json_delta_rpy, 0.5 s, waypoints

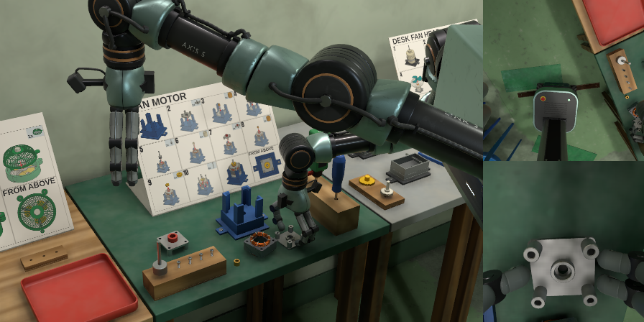R 315 -414 14, 0 0 -100, -61 80 0, 54, tips 0 -36 134, 12 35 134, -12 35 134. L 628 -10 472, 3 -2 -100, 2 -100 2, 126, tips 0 75 145, 12 -74 147, -12 -74 147. Base. Camera 480 893 964, -3 -87 -49, -100 2 1

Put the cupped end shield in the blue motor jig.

{"right": {"position": {"x": -0.2, "y": 0.2, "z": -11.6}, "rotation": {"roll": -0.2, "pitch": -0.2, "yaw": 0.0}, "grip": 0.41, "thumb": {"thumb_x": 0.0, "thumb_y": 3.4, "thumb_z": -3.6}, "index": {"index_x": 0.0, "index_y": 0.0, "index_z": 0.9}, "middle": {"middle_x": 0.0, "middle_y": 0.0, "middle_z": 0.9}}, "left": {"position": {"x": -0.2, "y": -0.1, "z": 0.2}, "rotation": {"roll": 0.0, "pitch": 0.1, "yaw": 0.0}}, "base": {"forward": 0.1, "left": 0.0, "turn_left": 0.0}}
